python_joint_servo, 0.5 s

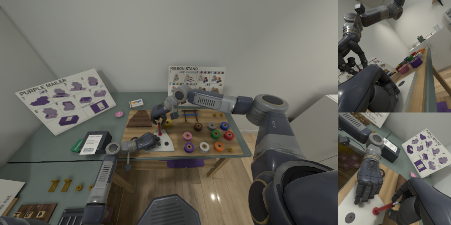R joints 31 82 -93 84 99 -52 -29, 501 -15 136, 0 0 -100, 24 97 0, 8, tips 15 30 124, 15 63 125, 6 44 74, -10 40 66, -21 39 59. L joints 61 10 -68 84 87 -68 -87, 427 0 29, 17 -63 -76, -20 73 -65, 0, tips 21 -44 80, 17 -49 124, 6 -44 75, -10 -40 66, -23 -38 59. Torso joints 581. Base. Camera 109 -12 642, 67 -10 -73, -15 -99 0
right.servo_j([0.542, 1.435, -1.626, 1.467, 1.733, -0.916, -0.500])
right.gripper.move(0.008)
right.move_thumb(0.015, 0.030, 0.124)
right.move_index(0.015, 0.063, 0.125)
right.move_middle(0.006, 0.044, 0.074)
right.move_ring(-0.010, 0.040, 0.066)
right.move_little(-0.021, 0.039, 0.059)
left.servo_j([1.060, 0.171, -1.194, 1.465, 1.517, -1.182, -1.527])
left.gripper.move(0.000)
left.move_thumb(0.021, -0.044, 0.080)
left.move_index(0.017, -0.049, 0.124)
left.move_middle(0.006, -0.044, 0.075)
left.move_ring(-0.010, -0.040, 0.066)
left.move_little(-0.023, -0.038, 0.059)
torso.move(0.581)
base.move(0.000, 0.000, 0.000)

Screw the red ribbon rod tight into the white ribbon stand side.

right.servo_j([0.540, 1.437, -1.627, 1.466, 1.729, -0.913, -0.489])
right.gripper.move(0.000)
right.move_thumb(0.015, 0.038, 0.125)
right.move_index(0.016, 0.057, 0.125)
right.move_ring(-0.010, 0.040, 0.065)
left.servo_j([1.047, 0.177, -1.196, 1.442, 1.512, -1.167, -1.539])
left.move_index(0.019, -0.038, 0.120)
left.move_ring(-0.010, -0.041, 0.066)
